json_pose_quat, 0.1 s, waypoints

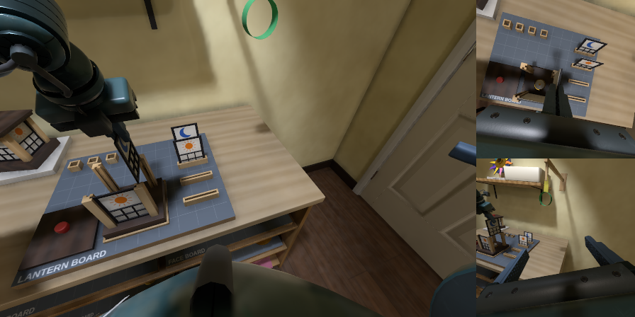R 279 -347 346, 87 48 -7, 48 -82 33, 110. L 424 193 257, 41 10 -91, 25 -97 0, 3. Base. Camera 111 -8 477, 72 -7 -69, -10 -100 0
{"right": {"position": [0.279, -0.347, 0.346], "rotation": [0.060, -0.668, -0.298, -0.679], "gripper": 0.110}, "left": {"position": [0.424, 0.193, 0.257], "rotation": [0.027, -0.969, -0.121, -0.214], "gripper": 0.003}, "base": [0.000, 0.000, 0.000]}

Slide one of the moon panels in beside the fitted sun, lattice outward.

{"left": {"position": [0.424, 0.193, 0.248], "gripper": 0.000}, "base": [0.000, 0.000, -0.001]}
